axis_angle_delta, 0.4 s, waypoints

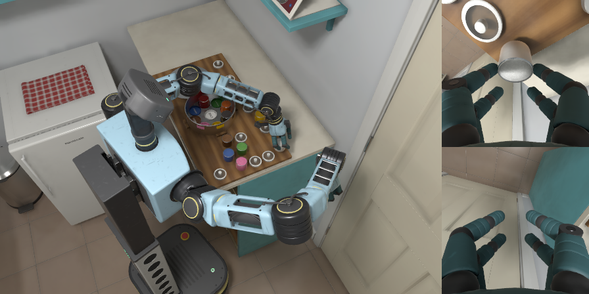R 482 -380 149, 10 0 -99, 0 100 0, 26, tips 19 -21 131, 19 21 131, -19 21 131, -19 -21 131. L 571 -107 84, 20 -27 -94, 80 59 0, 42, tips 19 29 131, 19 -29 131, -19 -25 130, -19 25 130. Base. Camera -180 -681 1337, 35 47 -81, 77 -64 -4

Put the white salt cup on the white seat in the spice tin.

right position: 0.0 0.0 0.0; gripper: 2.6; thumb: 0.0 0.0 -0.1; index: 0.0 0.0 -0.1; middle: 0.0 0.0 -0.1; ring: 0.0 0.0 -0.1
left position: -2.4 7.8 6.7; rotation: -0.07 0.01 -1.00 6.1; gripper: 2.7; thumb: 0.0 -0.3 -0.1; index: 0.0 0.5 -0.1; middle: 0.0 0.0 0.0; ring: 0.0 0.0 0.0
base: 0.0 0.0 0.0
